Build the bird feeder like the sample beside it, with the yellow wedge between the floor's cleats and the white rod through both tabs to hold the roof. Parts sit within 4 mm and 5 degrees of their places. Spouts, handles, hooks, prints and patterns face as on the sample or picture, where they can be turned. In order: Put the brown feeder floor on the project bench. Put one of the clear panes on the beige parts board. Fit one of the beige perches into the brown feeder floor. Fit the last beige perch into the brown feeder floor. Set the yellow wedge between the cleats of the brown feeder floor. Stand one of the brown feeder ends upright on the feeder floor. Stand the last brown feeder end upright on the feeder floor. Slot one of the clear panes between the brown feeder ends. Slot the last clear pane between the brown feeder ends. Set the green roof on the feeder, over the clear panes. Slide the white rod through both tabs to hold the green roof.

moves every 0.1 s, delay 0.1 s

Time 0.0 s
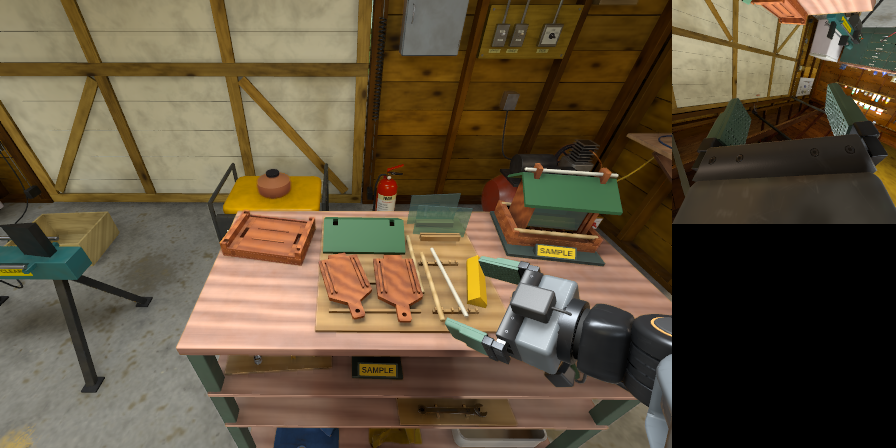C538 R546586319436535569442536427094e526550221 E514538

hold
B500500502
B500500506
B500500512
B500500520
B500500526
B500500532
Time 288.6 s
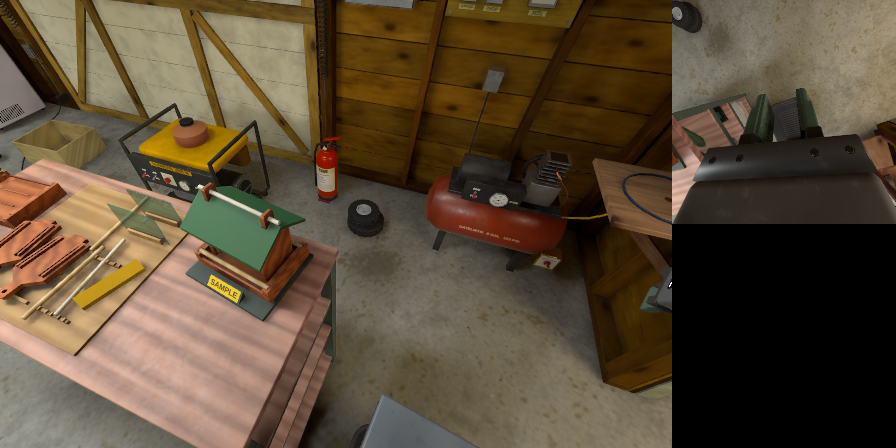C548 R619602300531587539579500438030e542539230 E528548

B485500496
B494500496
B496500492
B491500485
B485500476
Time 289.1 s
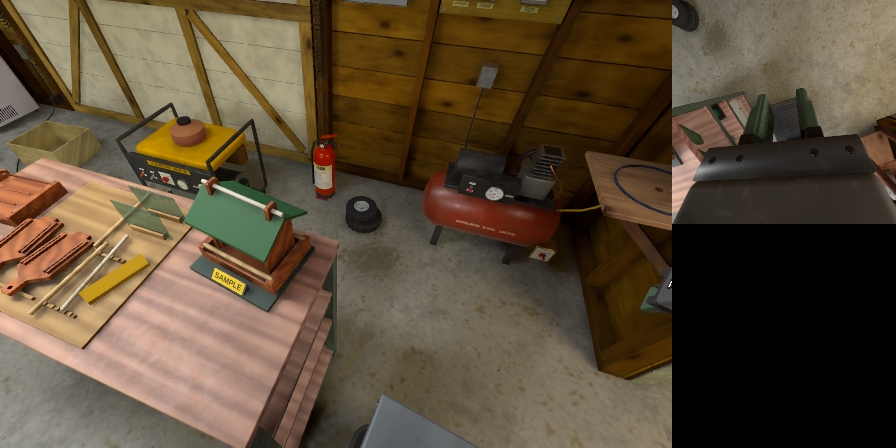C548 R619602300531587539579500438030e541539228 E528548

B479501470
B474501463
R500500499 B470501458
B466501453
B461502445
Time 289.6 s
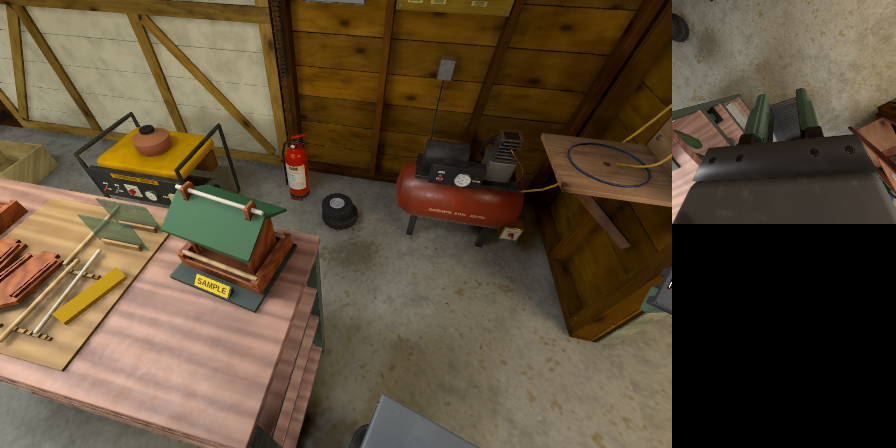C548 R619602300531587539579500438030e542539230 E528548

R500499499 B457502439
B454503433
R500500499 B451503431
B448504425
R500500499 B445504423
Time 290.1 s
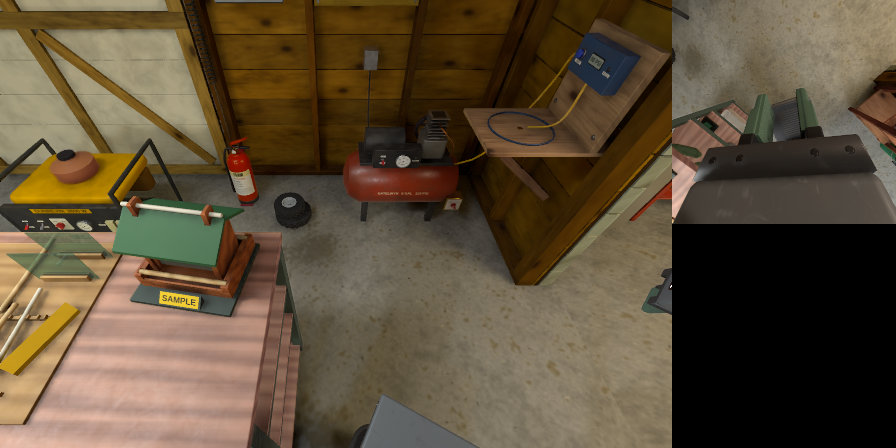C548 R619603300531587539579500438030e542539230 E528548

B443504419
B441505418
B440505415
B439505414
B440505416
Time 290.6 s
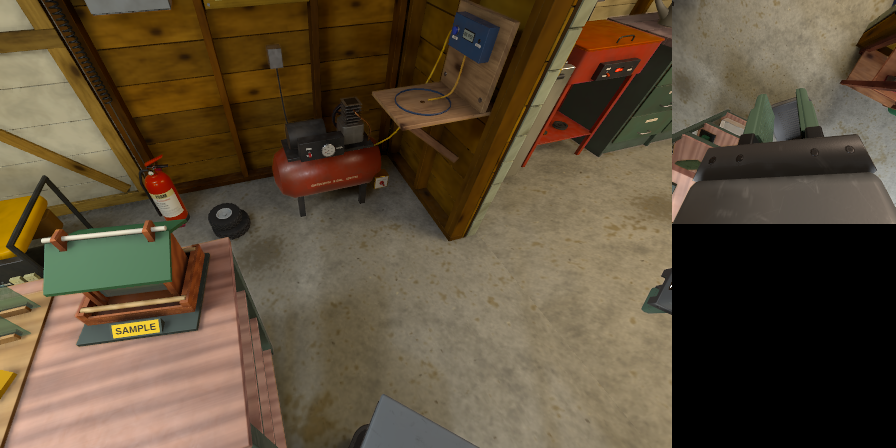C548 R619603300531587539579500438030e542539231 E528548

B440505415
R500500500 B440505416
B441505418
B443505420
B445505422
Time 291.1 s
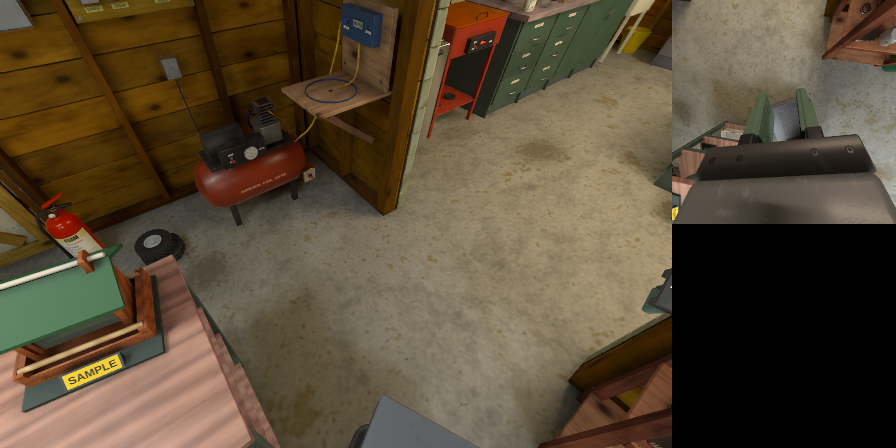C548 R619602300531587539579500438030e542539231 E528548

B447505425
B450504430
B453504435
B456504439
R500500501 B459503444
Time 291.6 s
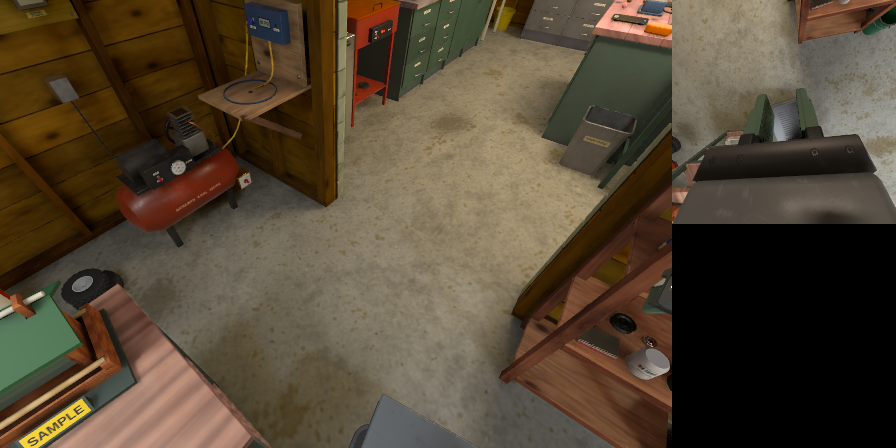C548 R619602300531587539579500438030e542539230 E528548

B463503452
R499500501 B468502459
B473502465
B478502473
R500500501 B483501479
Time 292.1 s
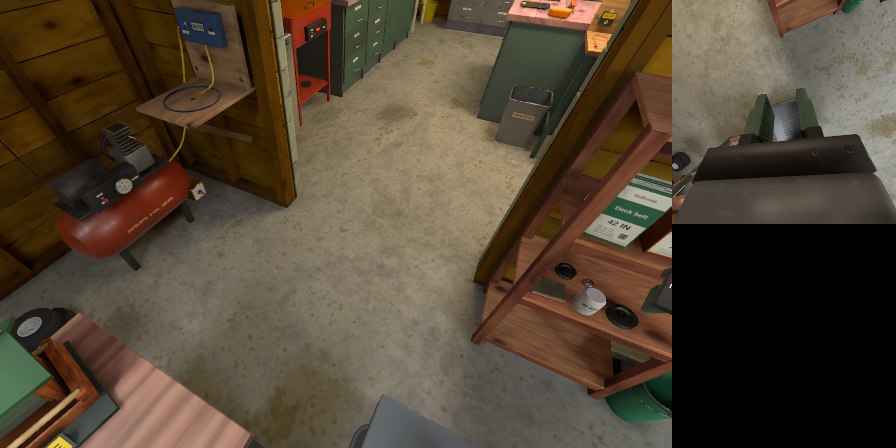C548 R619602300531587539579500438030e541539229 E528548

B488501486
R500500501 B493501493
B497501496
R500500501 B496501499
B491501501
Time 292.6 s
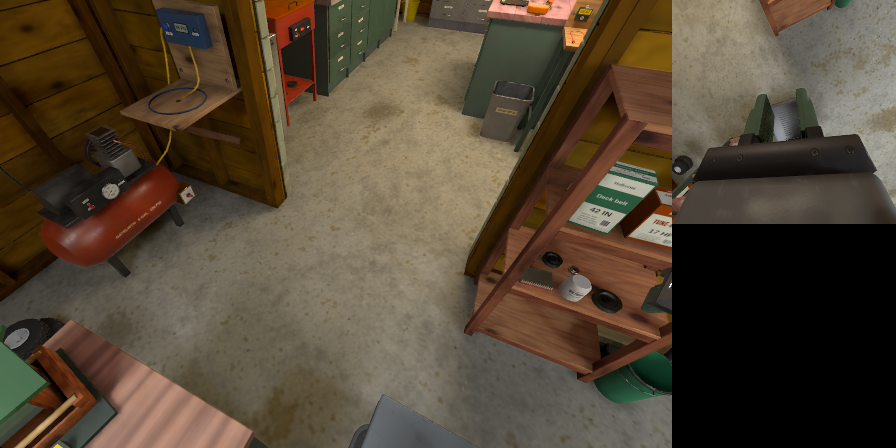C548 R619602300531587539579500438030e541539228 E528548

B484501504
B478501509
B472501514
B466500519
B460499523
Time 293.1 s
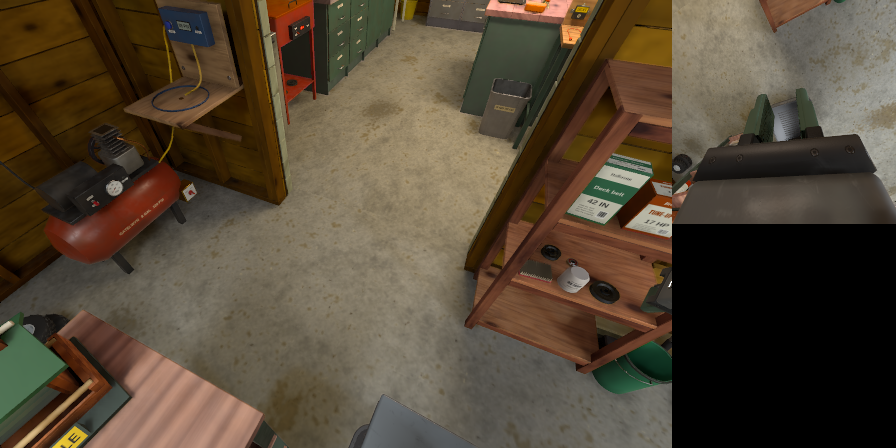C548 R619602300531587539579500438030e542539229 E528548

B455499525
B451498524
B446498525
B442498525
B438497523
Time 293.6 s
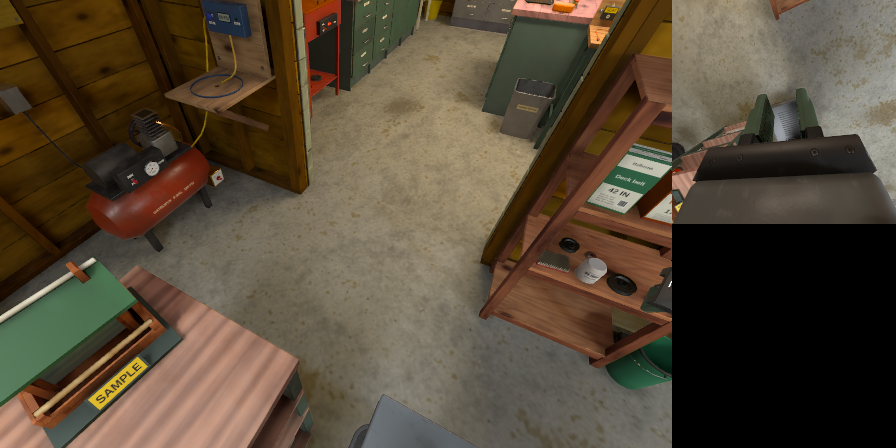C548 R619602300531587539579500438030e543539231 E528548

R500500500 B434497525
B431497523
B428497522
B426497522
B425496522
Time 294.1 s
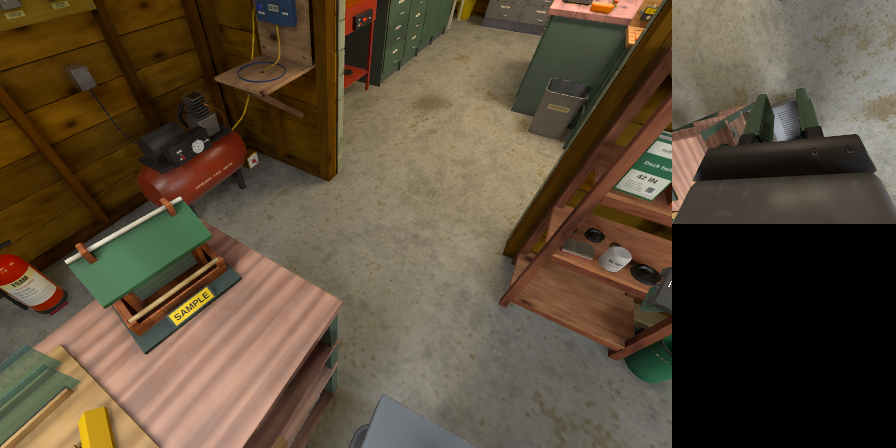C548 R619602300531587539579500438030e543539232 E528548

B425497520
B424497519
B424497517
B425497519
B425497517
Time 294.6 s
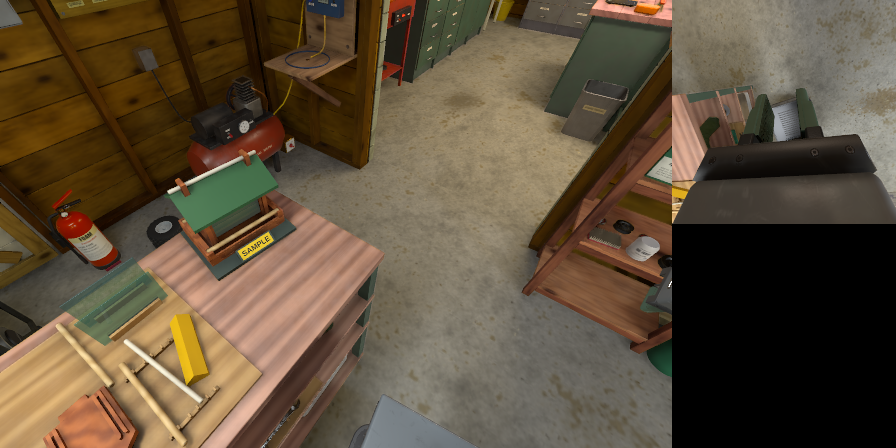C548 R619602300531587539579500438030e543539232 E528548

B427498517
B429498517
B433498516
B436498517
B439498515
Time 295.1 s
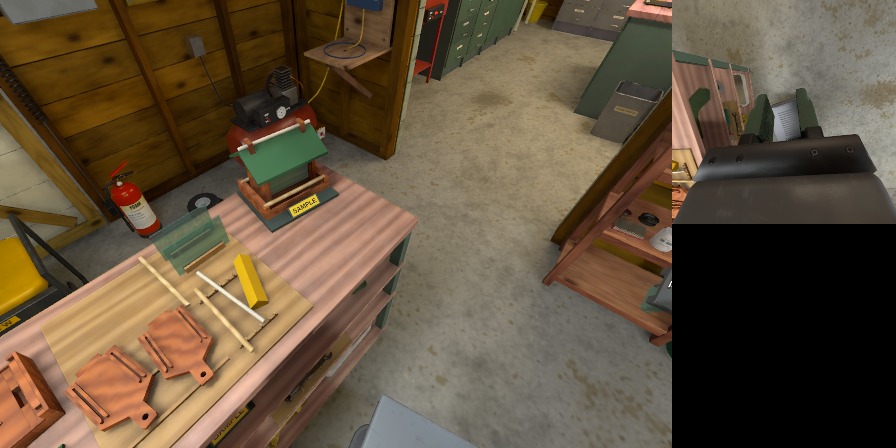C548 R619602300531587539579500438030e543539231 E528548

B443498513
B446499511
B451499509
B457499509
B463499508
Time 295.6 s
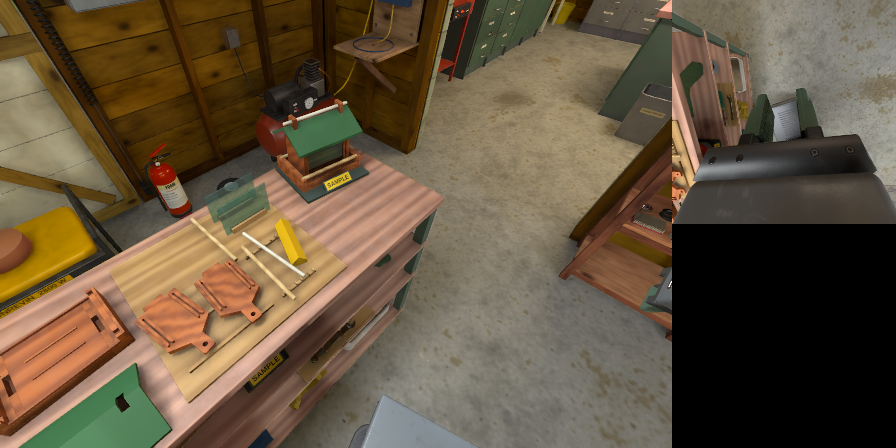C548 R619602300531587539579500438030e542539230 E528548

B467500505
B473500503
B479500502
B486500502
B492500502
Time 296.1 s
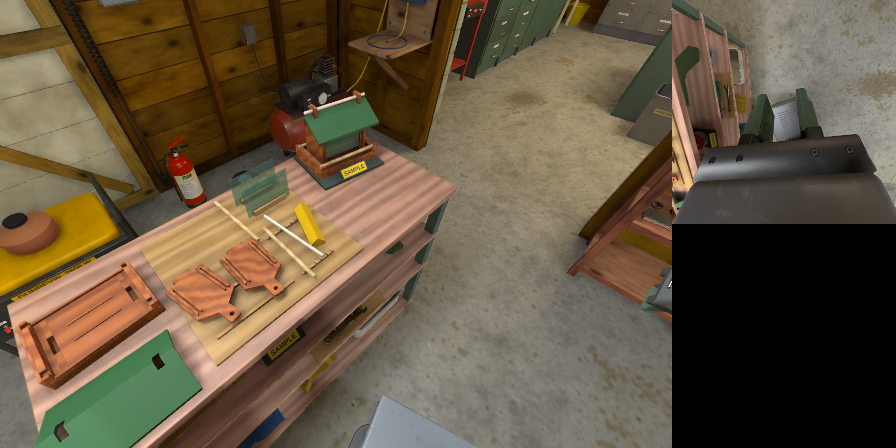C548 R619602300531587539579500438030e541539229 E528548

B497500503
B499500508
B500500516
B500500526
B500500534
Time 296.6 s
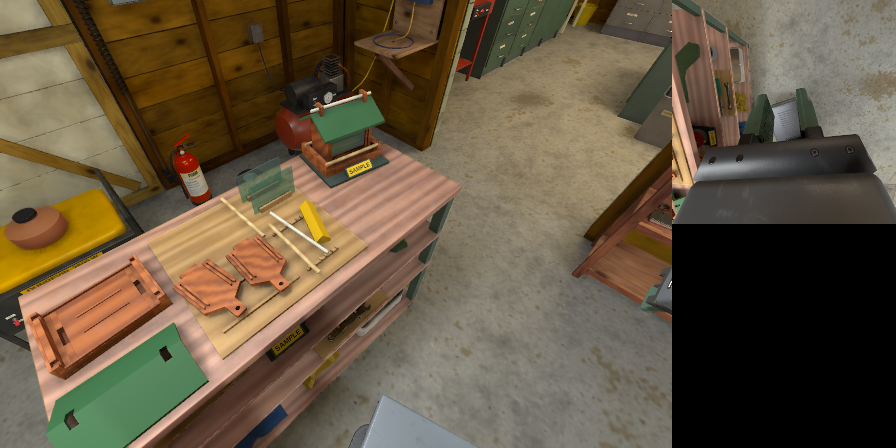C548 R619602300531587539579500438030e541539228 E528548

B500500541
B500500548
B500500555
R499500501 B500500561
B500500566
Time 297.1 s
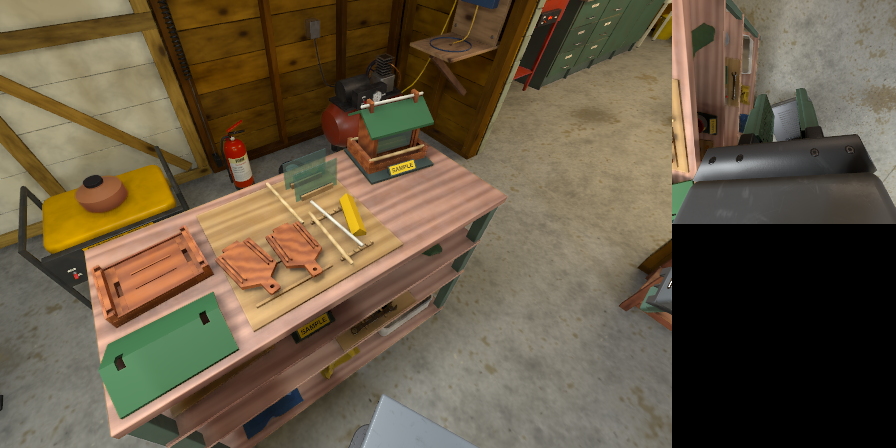C548 R619602300531587539579500438030e541539228 E528548

B500500571
B500500576
B501500580
B501500582
B500500585
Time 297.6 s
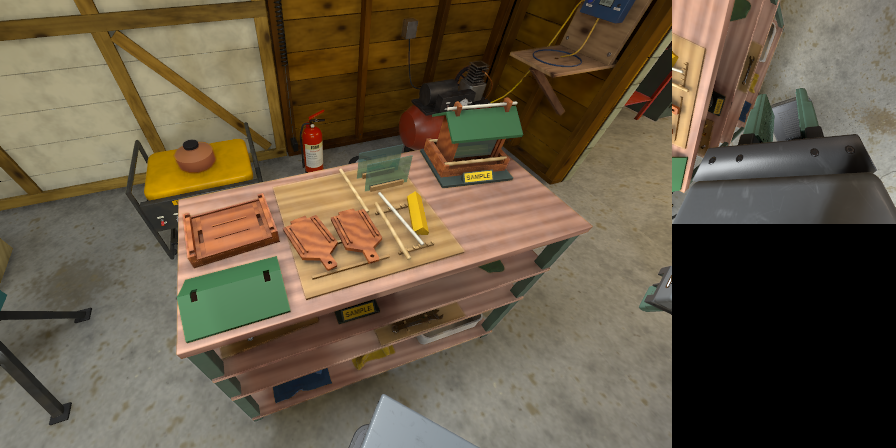C548 R619602301531587539579500438030e541539228 E528548

B500500586
B500500586
B500499585
B500499584
B500499582
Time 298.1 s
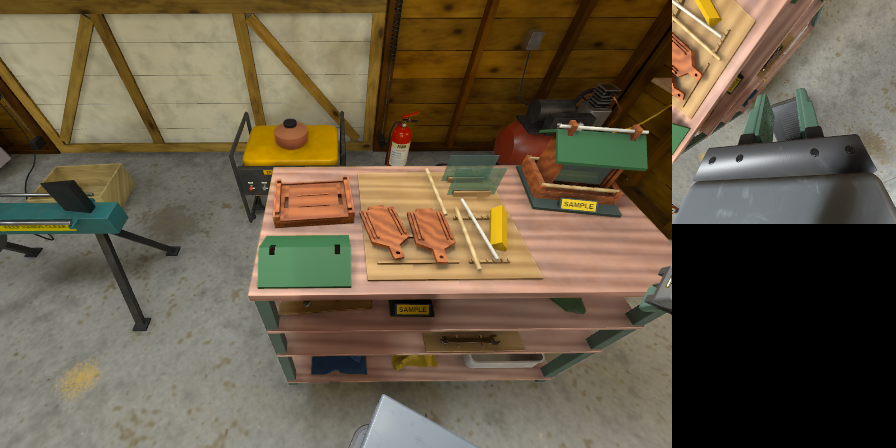C548 R619602300531587539579500438030e541539228 E528548

B500499578
B500499573
B501499569
B501499563
B500499557
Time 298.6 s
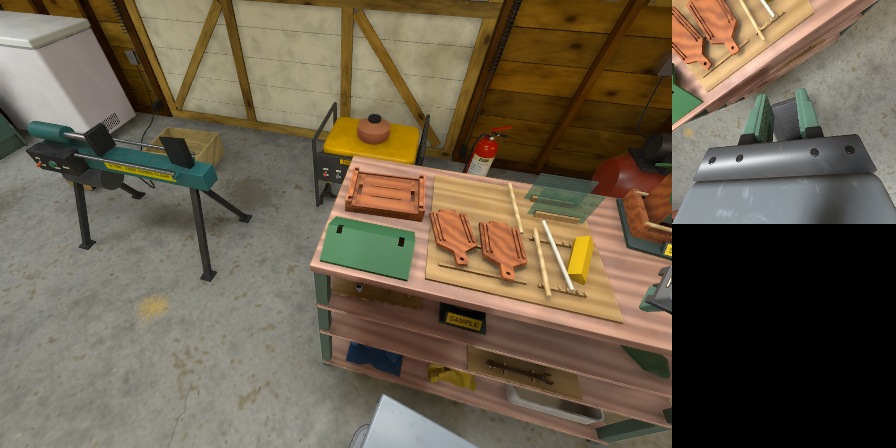C548 R619602300531587539579500438030e541539228 E528548

B500499550
R500500499 B500499543
B501499534
B501499526
B500499518
